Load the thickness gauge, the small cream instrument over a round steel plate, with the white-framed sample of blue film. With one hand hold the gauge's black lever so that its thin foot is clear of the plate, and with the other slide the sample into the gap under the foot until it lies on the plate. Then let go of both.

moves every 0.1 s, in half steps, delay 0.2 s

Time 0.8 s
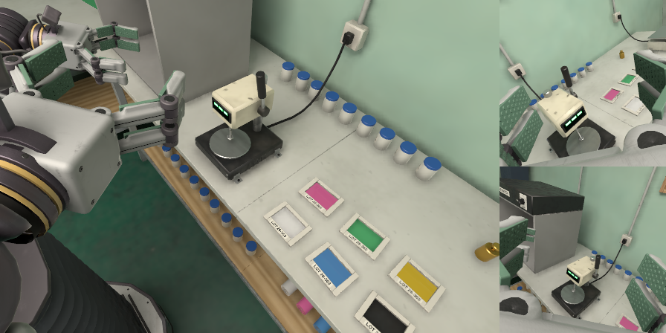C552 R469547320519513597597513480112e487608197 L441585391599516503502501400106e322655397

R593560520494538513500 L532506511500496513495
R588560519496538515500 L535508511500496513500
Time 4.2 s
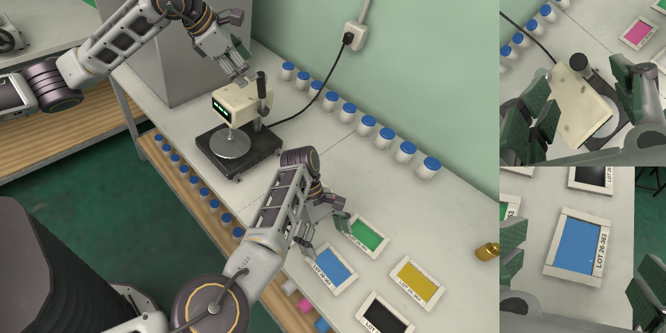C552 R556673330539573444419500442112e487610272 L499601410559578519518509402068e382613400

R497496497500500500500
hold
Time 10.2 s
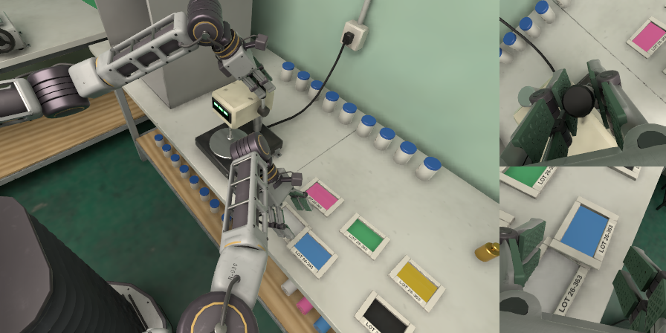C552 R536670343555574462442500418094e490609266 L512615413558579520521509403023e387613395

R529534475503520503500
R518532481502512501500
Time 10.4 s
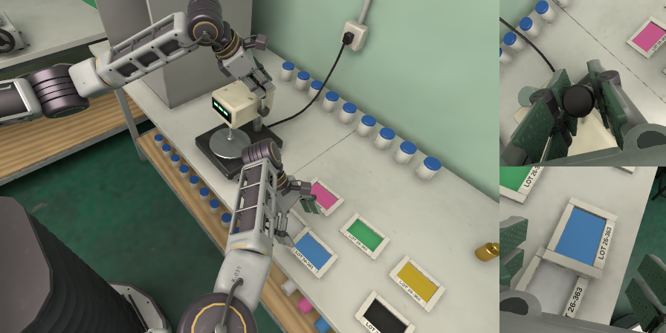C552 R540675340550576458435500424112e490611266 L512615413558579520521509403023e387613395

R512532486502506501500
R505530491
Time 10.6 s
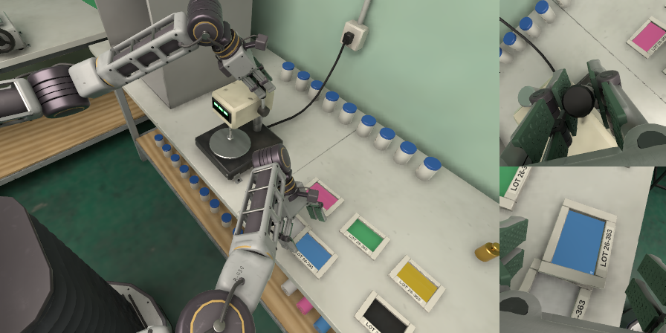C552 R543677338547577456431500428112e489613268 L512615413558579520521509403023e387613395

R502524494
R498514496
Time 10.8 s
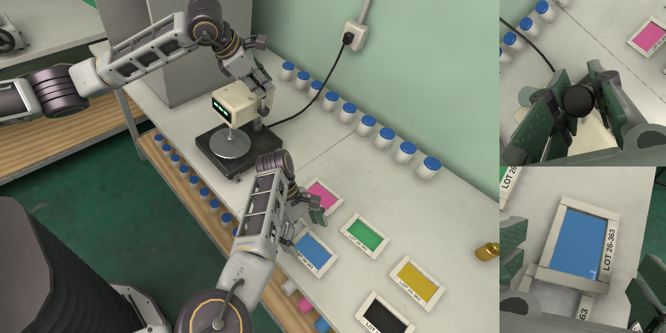C552 R545681337545577455429500430112e488614268 L512615413558579520521509403023e387613395

hold
hold
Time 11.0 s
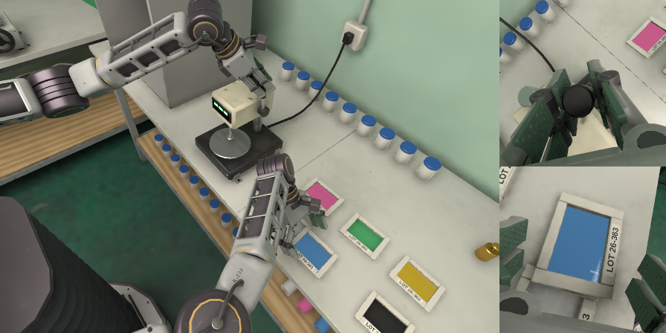C552 R545685336545577455429500430112e488616268 L512615413558579520521509403023e387613395

R498496499500500500467
hold
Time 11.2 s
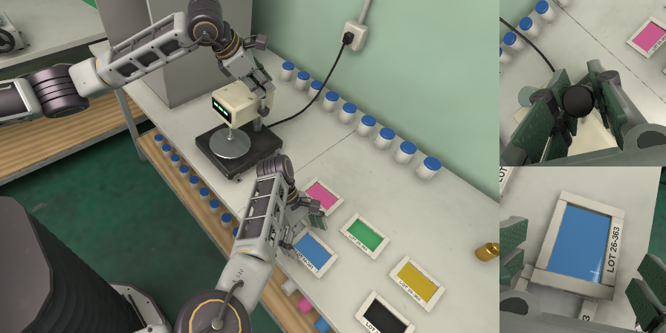C552 R545685336545577455429500430112e488616268 L512615413558579520521509403023e387613395

hold
hold
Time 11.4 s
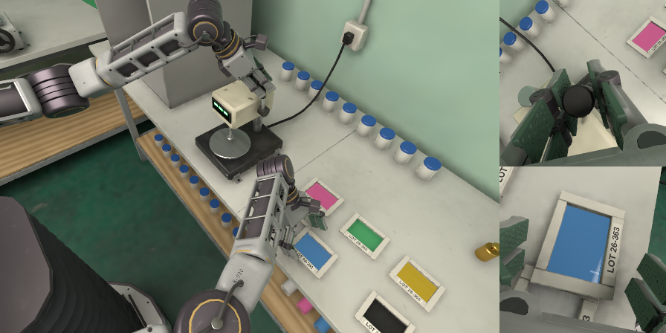C552 R545685336545577455429500430106e488616268 L512615413558579520521509403023e387613395

hold
hold
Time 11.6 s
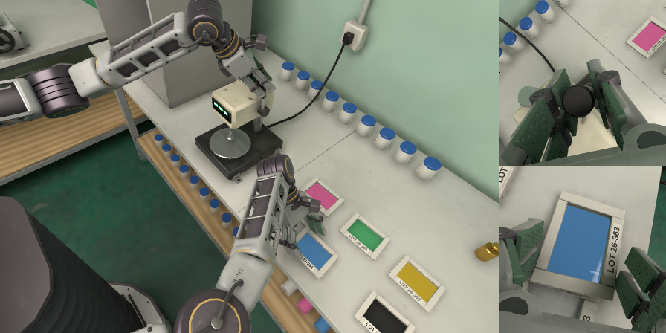C552 R545685336545577455429500430089e487616268 L512615413558579520521509403023e387613395

R497494497
R496482499
R496468499
R493456502497500497500
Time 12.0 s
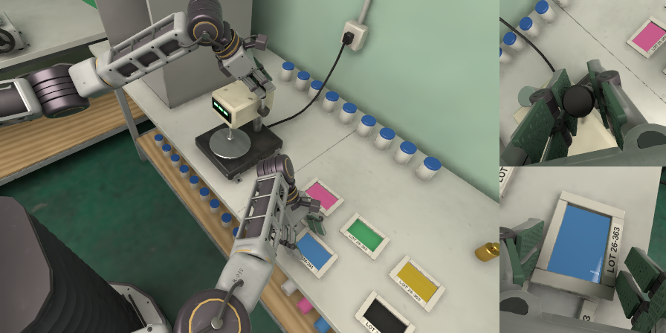C552 R545685336545577455429500430089e487616268 L512615413558579520521509403023e387613395

R489454504494500495500
R486456507494500495500
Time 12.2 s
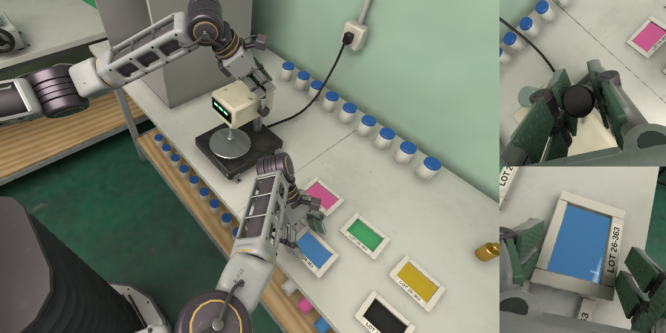C552 R545682336545577455429500430089e488615268 L512615413558579520521509403023e387613395

R488466505494502495500
R492480504
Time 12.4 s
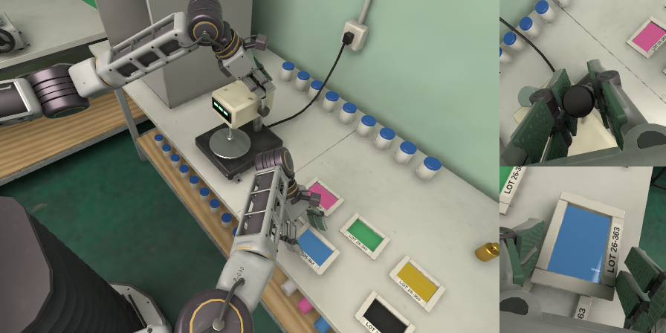C552 R544678337546575453429500430089e488613268 L512615413558579520521509403023e387613395

R494490501
hold
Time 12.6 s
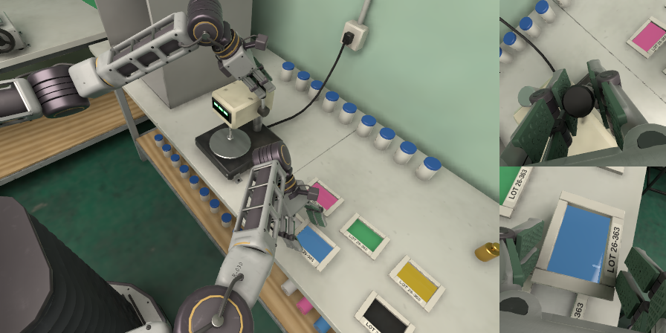C552 R543674338547574452429500430089e488612269 L512615413558579520521509403023e387613395

hold
R482490509501490498500
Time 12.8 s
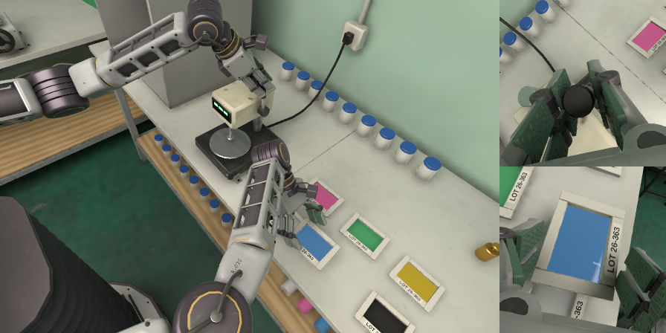C552 R543674338547573451428500430089e488612270 L512615413558579520521509403023e387613395

R465484523501480498500
R447476539500472500500
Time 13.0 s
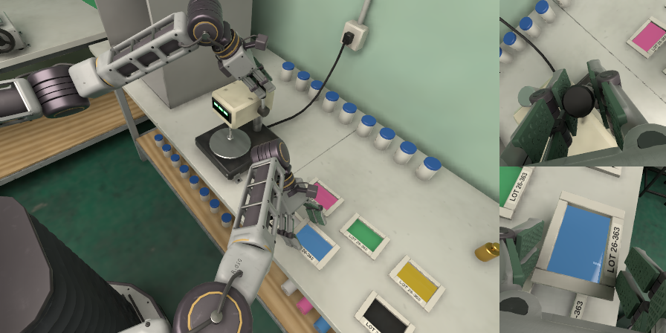C552 R543674338547573451428500430089e488611270 L512615413558579520521509403023e387613395

R436470546500466500500
R427468553500462500500e501476511
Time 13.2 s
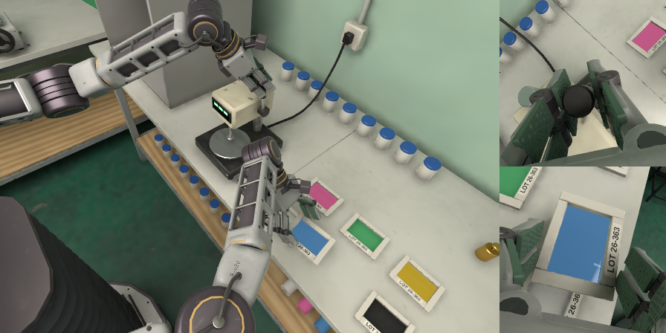C552 R540672340551573455434501425089e489611268 L512615413558579520521509403023e387613395

R424468554500462500500e500468516
R423468555500460500500e499470517
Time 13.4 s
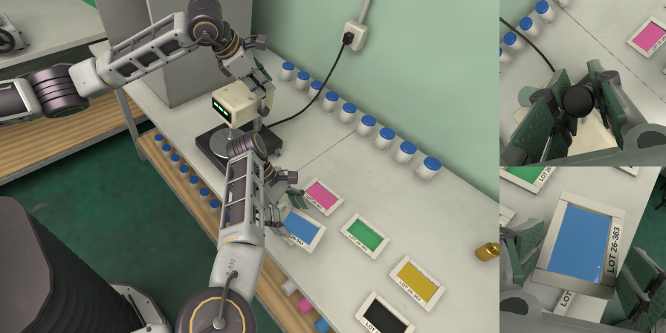C552 R531669347558573464446501416089e489610268 L512615413558579520521509403023e387613395

R425472552500460500500
R424474554500460500500
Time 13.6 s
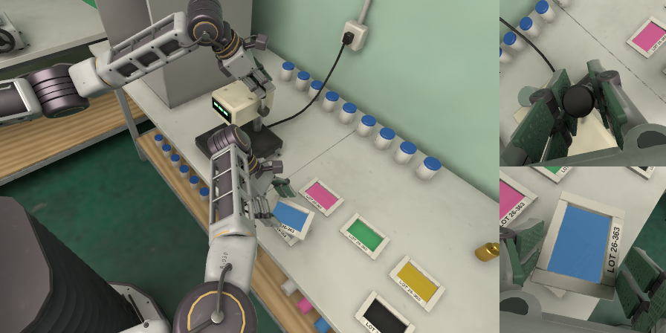C552 R524666353562573472458501409089e490606268 L512615413558579520521509403023e387613395

R427476553500462500500
R425482555500460500500
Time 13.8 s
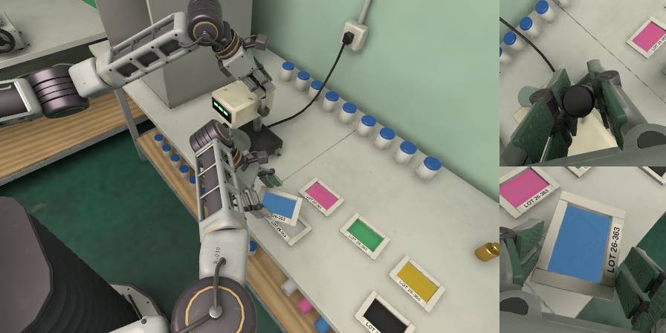C552 R516664358566573481472500404089e490604269 L512615413558579520521509403023e387613395

R424486554500460500500
R424488554500460500500
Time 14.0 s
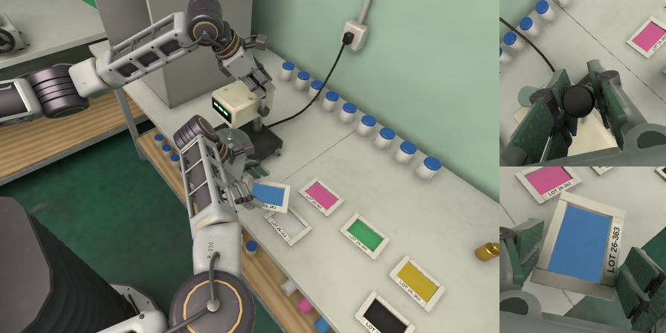C552 R508662364568573491486500401089e489603271 L512615413558579520521509403023e387613395

R424492554502460501500
R423496555502458501500
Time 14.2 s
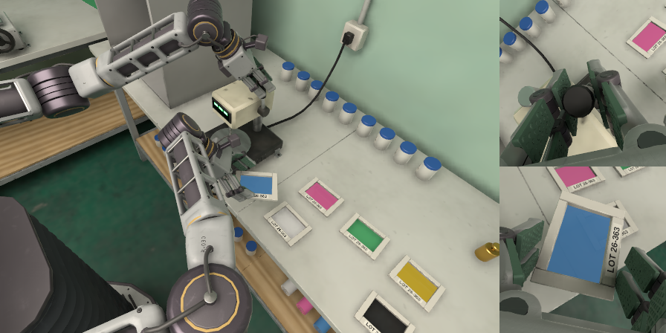C552 R500661370568573500500500400089e489602273 L512615413558579520521509403023e387613395

R425500552500460500500
R423502555500460500500
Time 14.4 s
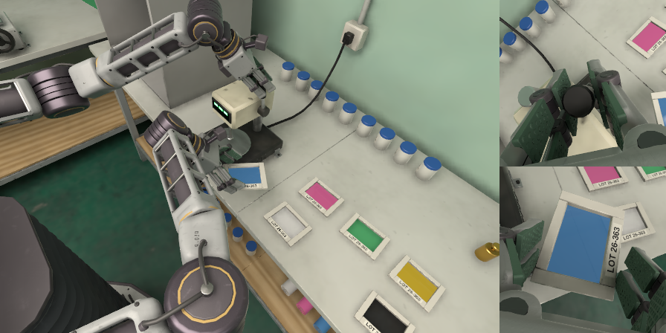C552 R494660374568573508512500401089e488601275 L512615413558579520521509403023e387613395

R424504554503460500500
R425506552503460500500e486500523
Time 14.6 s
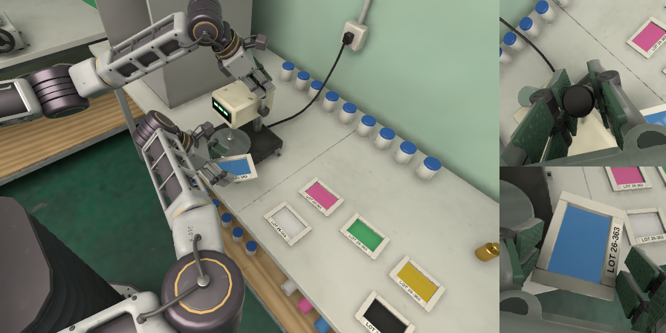C552 R485661381565573520529500404089e486601277 L512615413558579520521509403023e387613395

R428506549502462501500e486496523
R439504545500466500500
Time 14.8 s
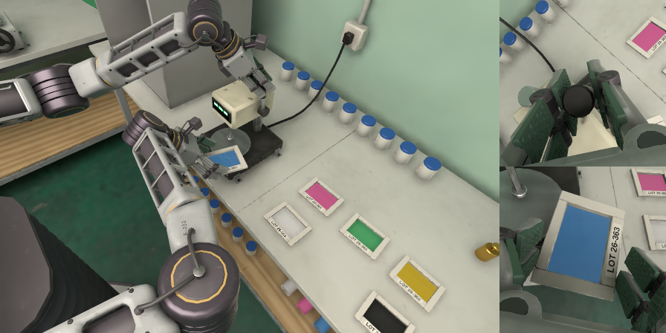C552 R477661387562573530543500410089e485602280 L512615413558579520521509403023e387613395

R454508537500474500500
R476516529502482501500
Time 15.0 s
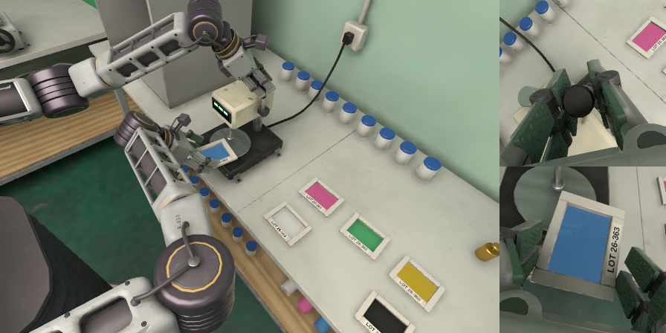C552 R469662393557573537555500416089e483601282 L512615413558579520521509403023e387613395

R498520522
R505514509500496500500
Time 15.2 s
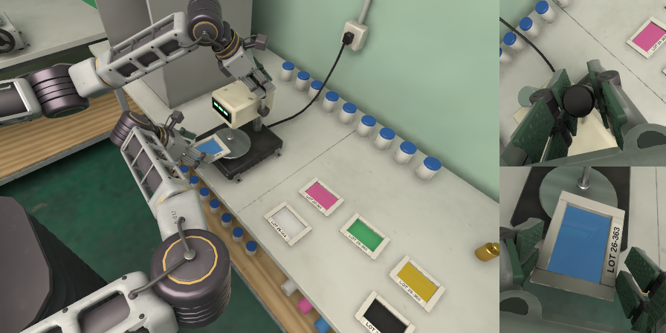C552 R465664397554573542562500421089e482601285 L512615413558579520521509403023e387613395

hold
hold
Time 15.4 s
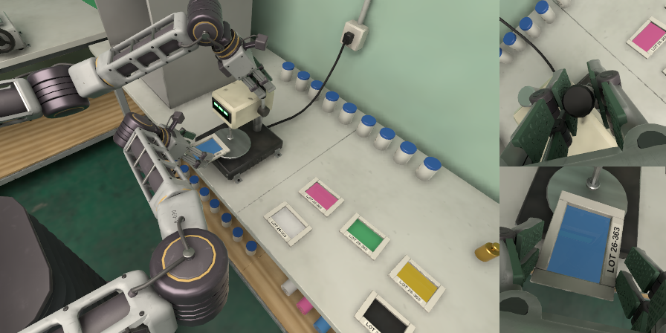C552 R466666399552573543563501423089e481603285 L512615413558579520521509403023e387613395

hold
hold
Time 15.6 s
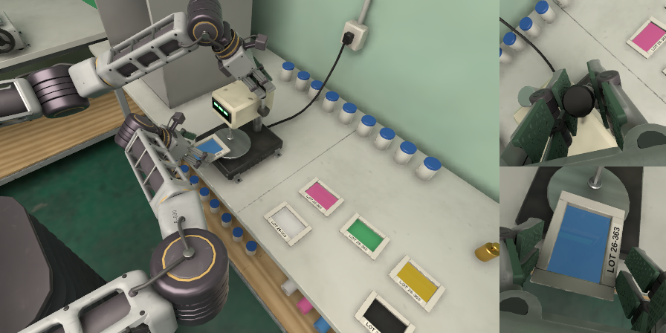C552 R466667399552573544564500423089e481603285 L512615413558579520521509403023e387613395

hold
hold
R501498498
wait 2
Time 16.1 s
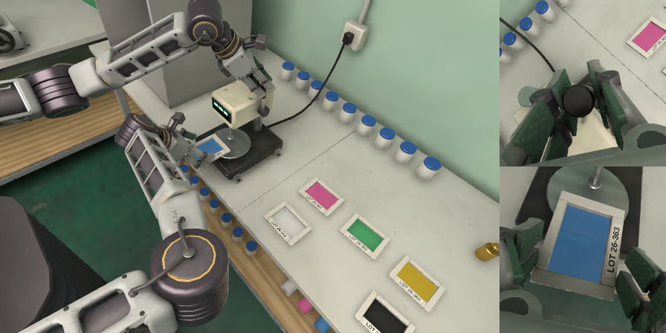C552 R466667399552573544564500423089e481603285 L512615413558579520521509403023e387613395

hold
R504510508501498498500
R513524519
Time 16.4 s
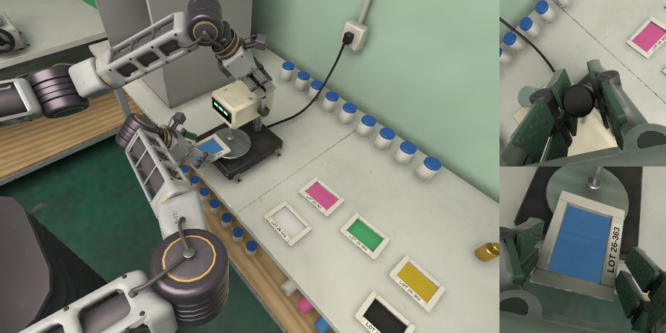C552 R466667399552573544564500423089e481603285 L512615413558579520521509403023e387613395

R524520528
R534504531
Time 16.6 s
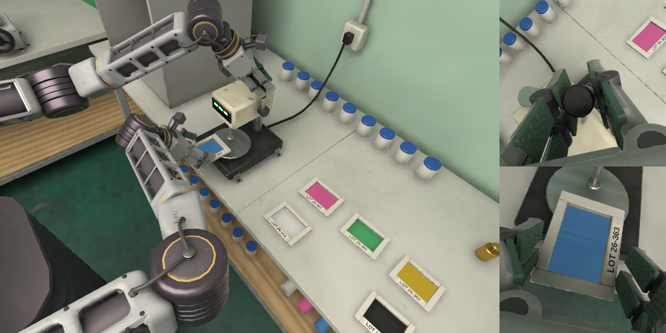C552 R466667399552573544564500423089e481603286 L512615413558579520521509403023e387613395

R540496533
R541498532
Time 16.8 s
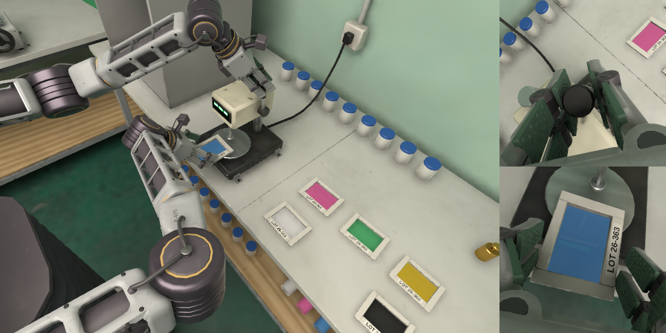C552 R469671402552573544564500424089e480605287 L512615413558579520521509403023e387613395

R540498531
R535500529
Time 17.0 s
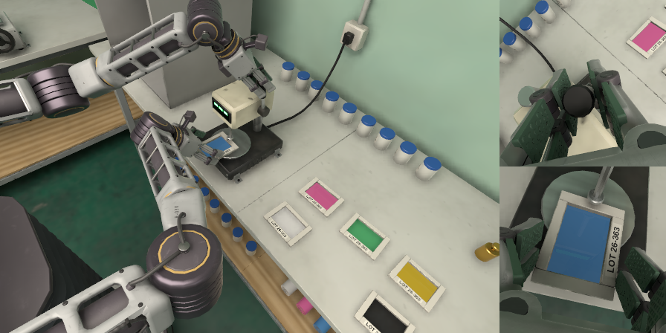C552 R472671405552573544564500424089e478605289 L512615413558579520521509403023e387613395

R531500526
R525502521
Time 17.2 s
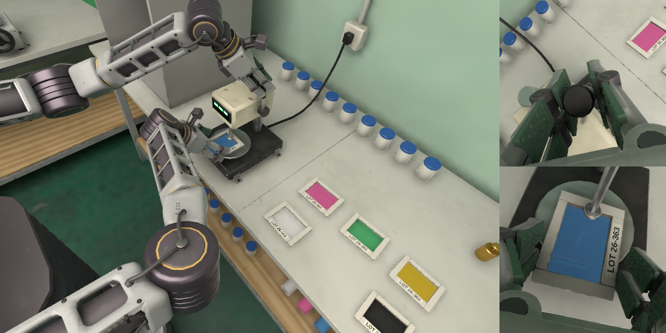C552 R478671410552573544564500424089e477606290 L512615413558579520521509403023e387613395

R512500510
hold
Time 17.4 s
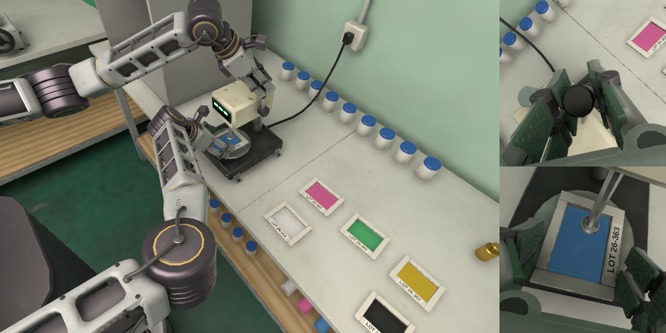C552 R480671412552573544564500424089e476606292 L512615413558579520521509403023e387613395

hold
hold
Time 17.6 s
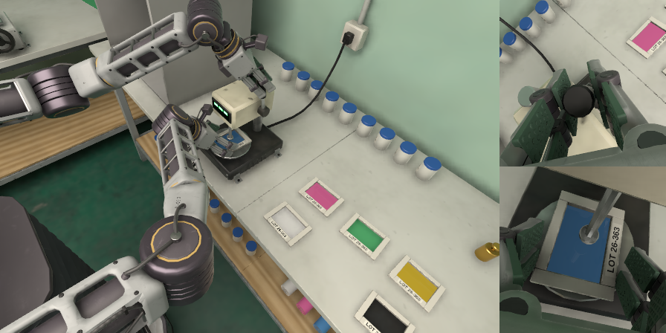C552 R483672415552573544565500424089e475607293 L512615413558579520521509403023e387613395

R500500497
R500502497500498500519
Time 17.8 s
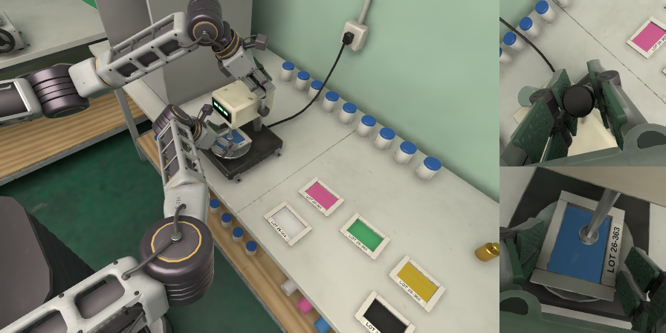C552 R483672415552573545565500424089e475607292 L512615413558579520521509403023e387613395

hold
hold
hold
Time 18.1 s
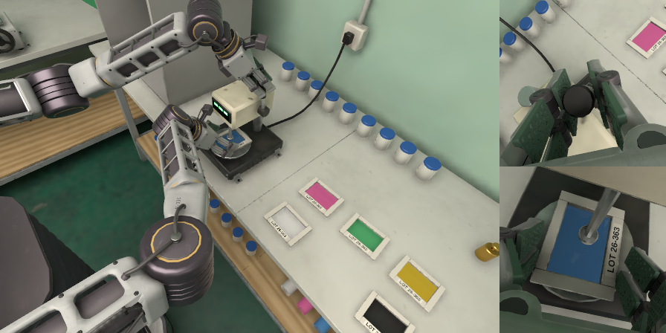C552 R483672415552573544565500424089e475607292 L512615413558579520521509403023e387613395

R494496495 L497496497500500500533
R479490482
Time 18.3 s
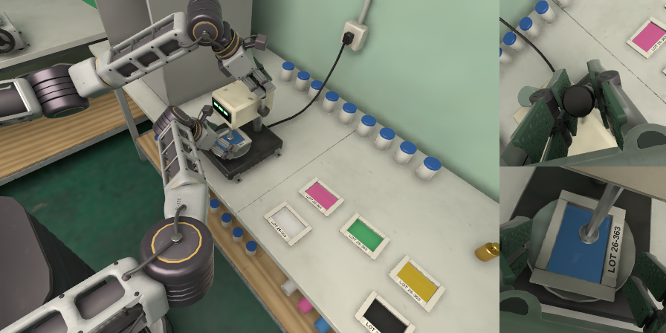C552 R483673415552573545565500424108e475607292 L512615413558579520521509403023e387613395

R460482467 L495494496500500500540
R441470448e519484480 L485480493500500500534
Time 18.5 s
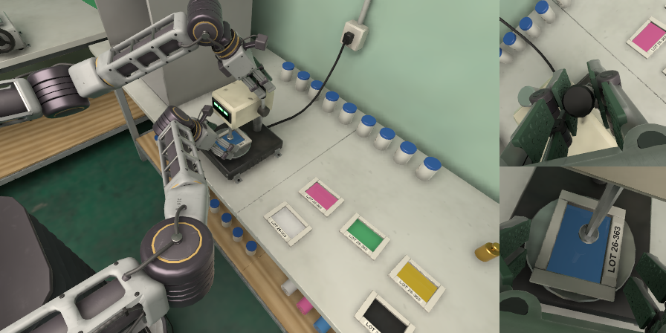C552 R483673415552573545565500424108e475607292 L512615413558579520521509403023e387613395

R431460440500502500503e521476478 L473462488500500500536
R429456438 L457440483
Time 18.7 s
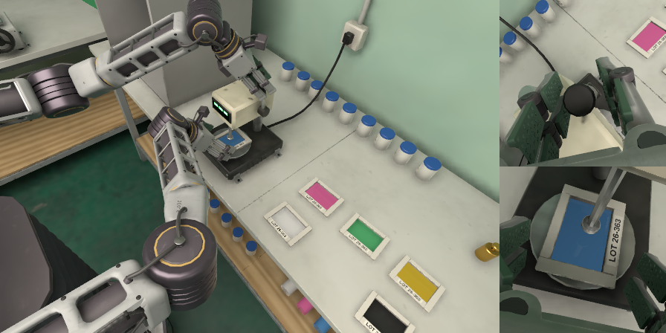C552 R480672412552573545565500424108e477606290 L512615414558579520521509403042e387613395

R432458444 L447428479500500500527
R446464455 L447426482
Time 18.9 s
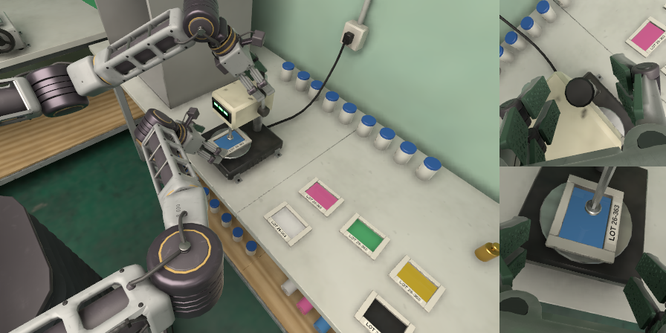C552 R472668405552573545565501424110e480603287 L509612413558579520521509403076e386613396

R459472465 L452432483500502500517
R480484481 L462446486
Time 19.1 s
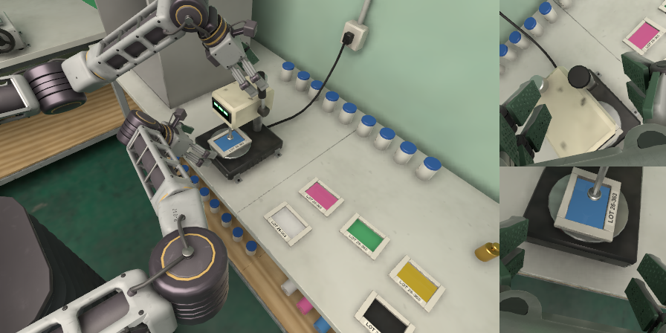C552 R466663400552572545565501424111e481602285 L504605411558579520521509403095e384612398

R492492494 L471456488
R500496497 L482474493
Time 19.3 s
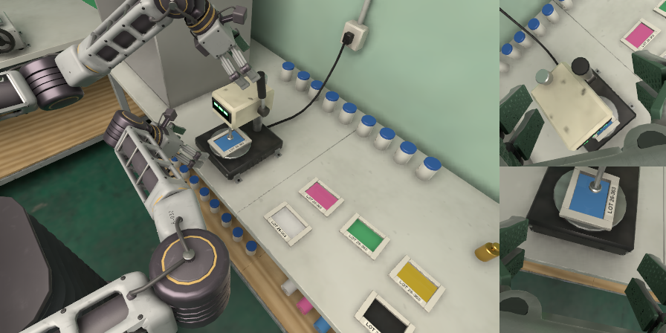C552 R461661396552573545565501424111e482601284 L499598409559579520521509403109e382610400

hold
L498498496
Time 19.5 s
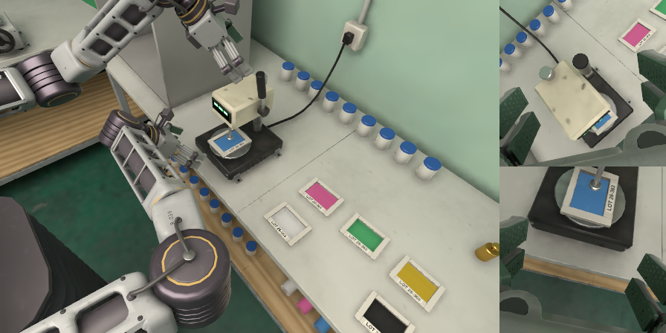C552 R460660395552573545565501424111e482600284 L496594408559579519520509402112e382609401

hold
hold
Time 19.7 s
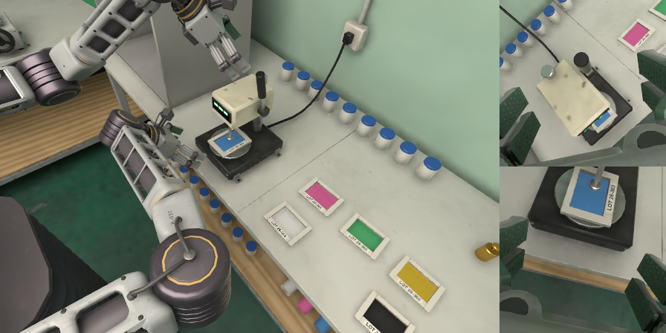C552 R460660395552573545565500424111e482600284 L495593408559579519520509402112e381608401

hold
L499496494
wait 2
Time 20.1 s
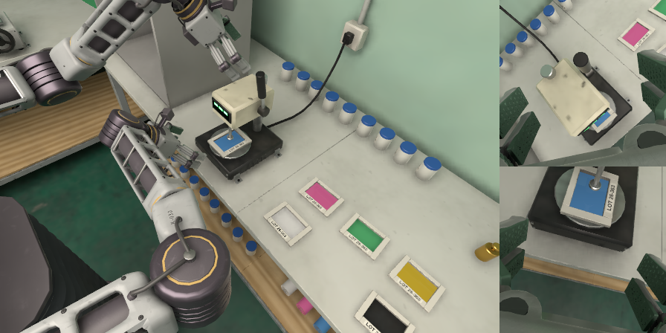C552 R460660395552573544565500424111e482600284 L495593408558579519520509402112e381608401

hold
hold
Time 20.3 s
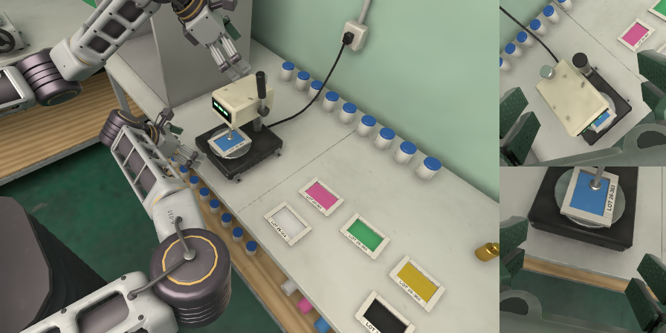C552 R460660395552573544565500424111e482600284 L495593408558579519520509402112e382608401

hold
hold
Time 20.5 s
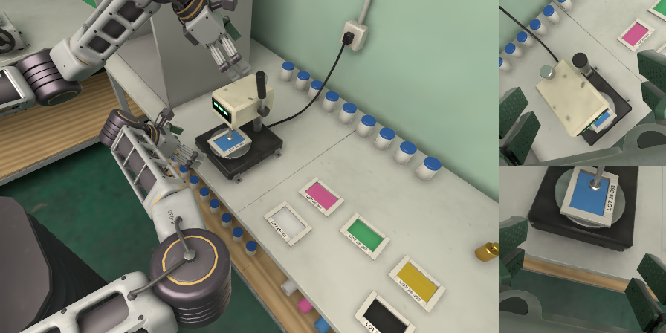C552 R460660395552573544565500424111e482600284 L495593408558579519520509402112e382608401

hold
hold
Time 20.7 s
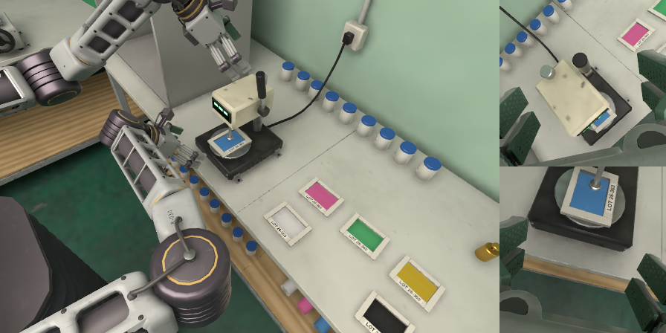C552 R460660395552573544565500424111e482600284 L495593408558579519520509402112e382608401

hold
hold
